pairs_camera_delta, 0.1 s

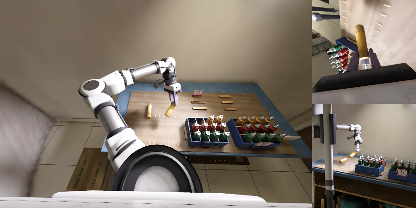R 110 -7 651, 23 88 41, -42 -29 86, 30. Base. Camera 1453, 0 -61 -79

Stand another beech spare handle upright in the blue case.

position x=+39 y=+7 z=-29 rotation rx=+5.0 ry=+20.3 rz=+2.6 grip=-12 | base forward=+0 left=+0 turn_left=+0.0
